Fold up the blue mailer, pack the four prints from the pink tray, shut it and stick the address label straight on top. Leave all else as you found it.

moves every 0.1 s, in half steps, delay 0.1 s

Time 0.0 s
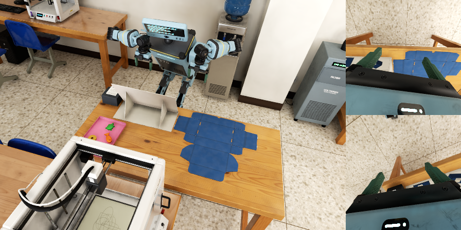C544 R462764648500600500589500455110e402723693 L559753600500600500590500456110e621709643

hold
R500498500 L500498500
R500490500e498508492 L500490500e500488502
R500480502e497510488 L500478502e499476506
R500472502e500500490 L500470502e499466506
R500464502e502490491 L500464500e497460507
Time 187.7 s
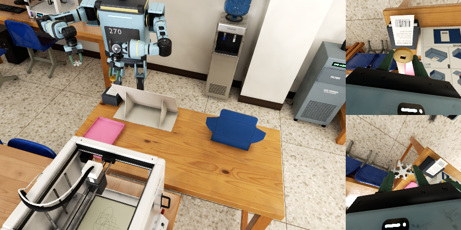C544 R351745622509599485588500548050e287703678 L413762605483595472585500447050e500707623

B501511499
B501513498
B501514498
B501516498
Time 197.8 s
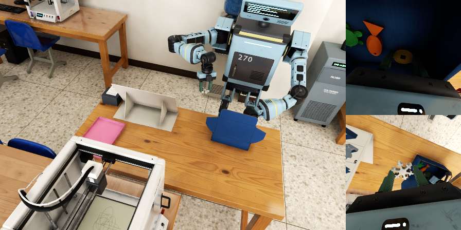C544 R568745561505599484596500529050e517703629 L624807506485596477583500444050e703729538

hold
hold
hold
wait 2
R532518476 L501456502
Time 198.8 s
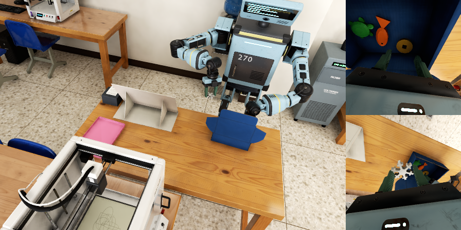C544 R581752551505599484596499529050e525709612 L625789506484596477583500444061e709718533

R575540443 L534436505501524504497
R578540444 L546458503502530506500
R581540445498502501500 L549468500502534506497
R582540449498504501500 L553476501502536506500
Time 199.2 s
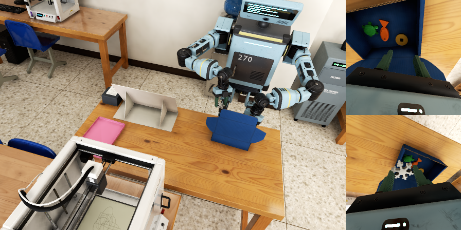C544 R597761539505599484596499528050e539714597 L633777507478596481572503430053e723713532

R581538453498506501500e572516444 L554476503501538508497
R582538455498506501500e575512447 L556476504501536508500
R584538454498508501500 L556476502502536506497
R584540454500508500500 L557480500502536506500
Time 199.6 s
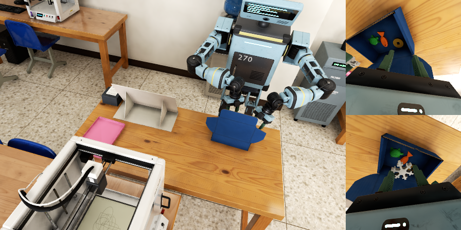C544 R613768530504599484597500525050e551717588 L643772508470595488553506415050e735711534

R580544456500506500500 L556482496500536506500
R566560465498504501500 L559488493500536506500
R549578475498504501500 L558490491502538506500e546490516
R525592485 L559492486502538506500e539490516
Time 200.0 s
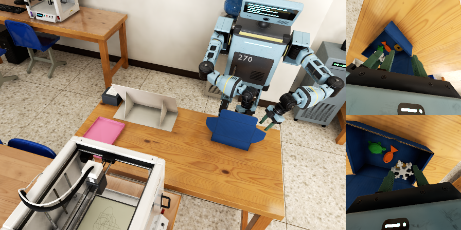C544 R631781520503599484598500520050e573724580 L657768507463593499525509403047e750709538

R507598496 L558494484500536506500
R498586501 L557494483500536506500
R499568503 L554498486502534506500
R498550501 L535498490501522504500
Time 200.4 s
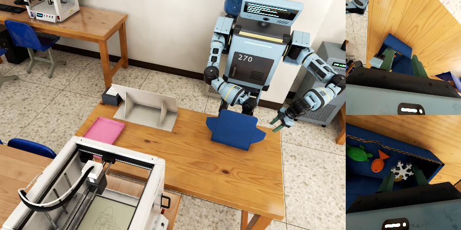C544 R633800519503599484598500519050e578732582 L669767504460591511497511401047e756708542

R498536501
R498518501
R500506500
L500500500
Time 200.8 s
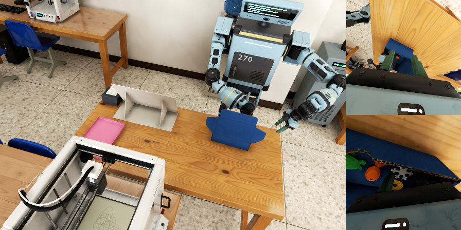C544 R633806519503599483598500519050e580735583 L672767503460591514491511401047e756708542

hold
R500500500500500500512
hold
hold
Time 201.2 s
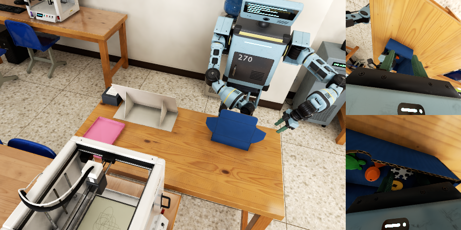C544 R633806519503599483598500519061e580735583 L673767503460591514491511401047e756708542

hold
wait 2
R500448500e480472490 L473486465500512523500
R497398499e463450483 L444474430500522549500
R483384499499494498500e450446490 L438474424500524557500
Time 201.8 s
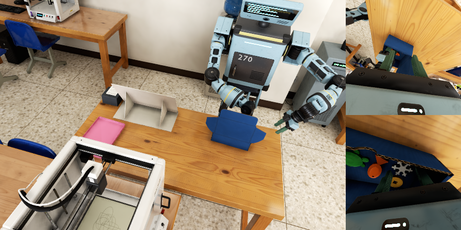C544 R633796519503598483598500519062e576729581 L667764496447583518481509402047e752711540

R469400508499488498495e443454500 L442480435499522553500
R440424516496478495500e418466520 L442496459498516539500
R407456525496464493496e392480543 L435524484498508520500
R386478531493456492500e380488562 L451530500
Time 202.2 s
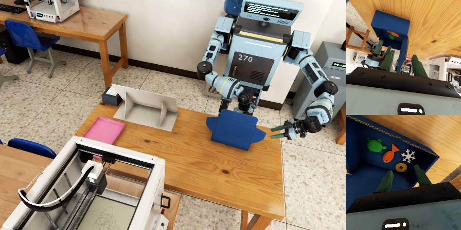C544 R620780522509598481594498535054e559722585 L654764487428565526467502406047e737719536

R382480532492454490496e387486572 L477514501
R384482533492456490500e400484578
R384484533493456492497
R384484533493454492500
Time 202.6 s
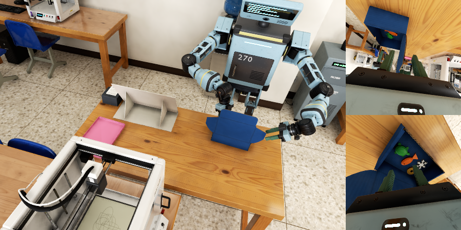C544 R598776528521596480579496561047e541720597 L651765487428564526467501405047e735720536

R383478529492454490500
R400458504493456492500
R426434468494458494500
R453414438494462494500
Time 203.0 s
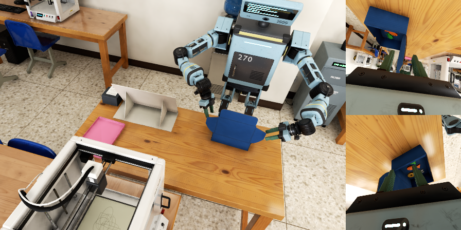C544 R574766530534593483552496585047e528714611 L651765487428565526467501405047e735720536

R470410426494466494500
R490446434496474495500
R510498448497482497500
R514522468497490499500
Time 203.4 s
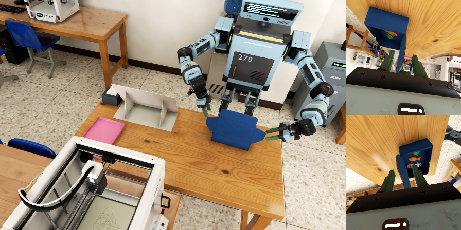C544 R571755516541591488534497594047e536710599 L651766487428565526468501405047e735720536

hold
R499502498
hold
hold
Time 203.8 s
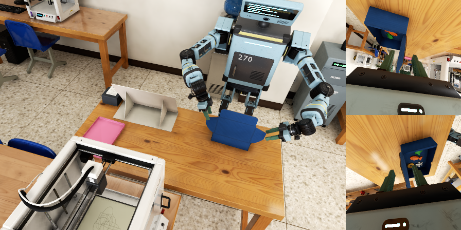C544 R572757514541590488532498595047e538711597 L651766487428565526468501405047e735720536

hold
R513532495 L471524508
R525560492501500502496e515520489 L446542516500500500496
R519552494 L458536514502502499500
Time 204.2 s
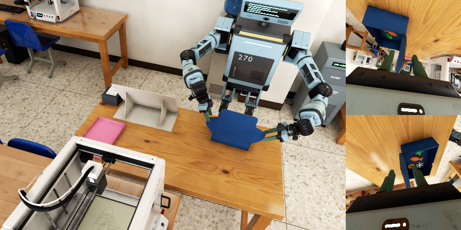C544 R574761514541591488533498595047e538712597 L647769488428564526467501406046e733721536

R507514496 L486510503500500500496
R502496499498500501496
L503500501500500500496
R501502502500500500496
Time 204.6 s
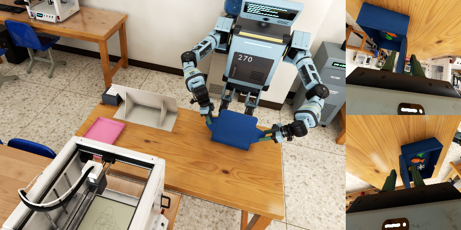C544 R576765513540591487533499595039e540714596 L644771489428564526467502406035e730723536

L497500499500500500496
R497500499500500500496
R500500500 L500500500500500500496
R500500500500500500496
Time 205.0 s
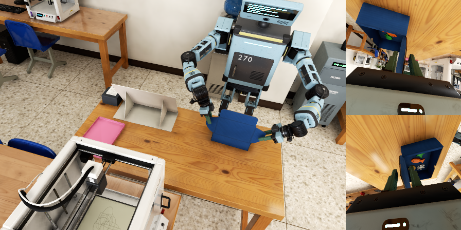C544 R575765513540591487533499595031e540714596 L644772489428565526467502406027e729723536

L500500500500500500496
R500500500502500499496
L500500500500500500496
R500500500500500500496
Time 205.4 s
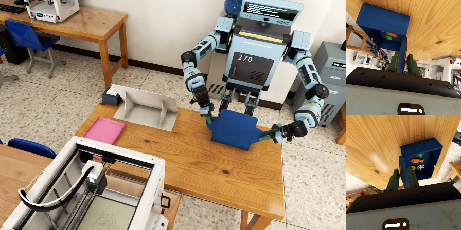C544 R575765513540591488533498595023e540714595 L644772489428564526467502406019e729723536

L502500499500500500496
R500500500500500500496
R500500500 L500500500500500500496
R500500500500500500496
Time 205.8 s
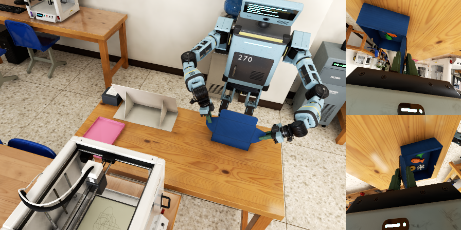C544 R575765513540591488533498595015e540714596 L644772489428564526467502406011e729723536

L500500500500500500497
R500500500500500500497
L500500500500500500497
R500500500500500500497
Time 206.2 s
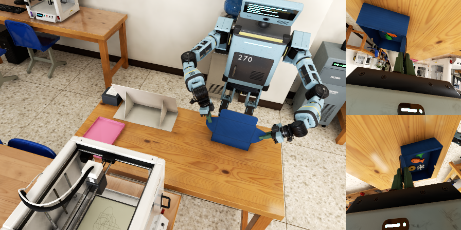C544 R575765513540591488533498595006e540714596 L644772489428564526467502406003e729723536

hold
hold
hold
L500500500500500500506
R500500500500500500506
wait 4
R504500507500522500500 L501500508498480501500
R506500513498542501500 L503500516498458501500
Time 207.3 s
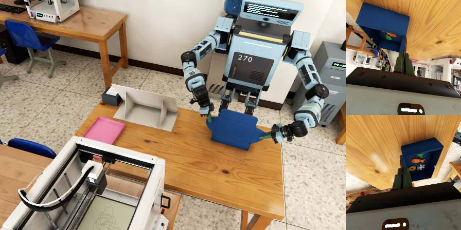C544 R575765513540591488533499595003e540714596 L644772489428564526467502406003e729723536

R510500518496550501500 L505500521498450501500e589492525
R511500515496550501500 L503500520498450501500e572476518
R510500511498550501500 L499500517498450501500e554464511
R509500508498542501500 L497502516500458500500e535464505
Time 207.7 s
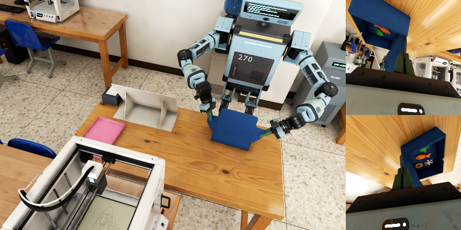C544 R577765516531591472565501576003e532715605 L645772493424564496505499400003e749719541

R509500508498536501500 L497500516501466502500
R509502508498532501500 L496502514501470502500
R509500508497532499500 L496502514500472500500e508506506
R508500506497532499500 L494502515502470499500e505538515
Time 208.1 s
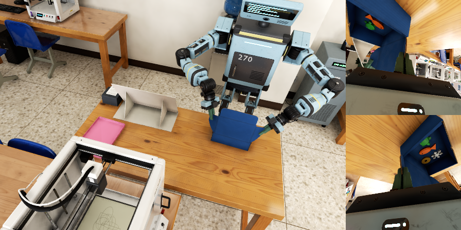C544 R579765518524590464581502558003e531715607 L644772496426564477528498404003e752715541

R510500503498534501500 L492502513501466502500e501562523
R512500504498536501500 L493504511501464502500e494570525
R516502505497540499500 L491504511501458502500e482576527
R518502504496550499500 L487506513501448502500
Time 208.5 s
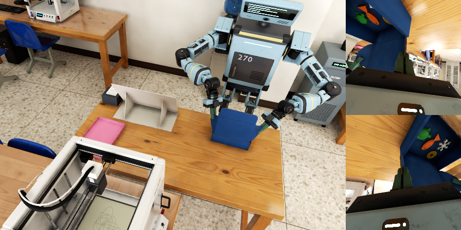C544 R581766519514590458594502535003e531716607 L643772499433562459550498414003e753726546

R520502504496558499500 L486506513499440503500
R522502503496562499500 L483506512499438503500
R523502500496562499500e535512465 L482506510501438504500
R522500497496562499500 L484506508501438504500
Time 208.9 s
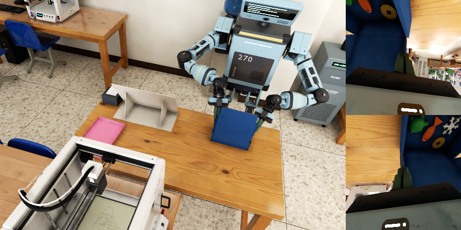C544 R585766521494588454599501488003e537719601 L640772502458559431585498447003e738746551

R520504502488550502500 L489510510494448506500e423544516
R513512514475526507500 L499518515478472510500e470534525
R511520526464506512500 L507524521468492511500e511532532
R510522530461500515500 L512526521464498512500e521530537
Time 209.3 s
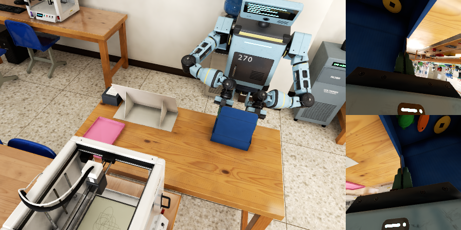C544 R589767521479583449592499461003e541723599 L638773504476551417596501473003e728752554

R509524526461500515500 L510528518462498513500e515530537
R508526523461500515500 L510530516462498513500e510528535
R506522519468500513500 L508526512469498508500
R504512511484500508500 L504516507484498503500
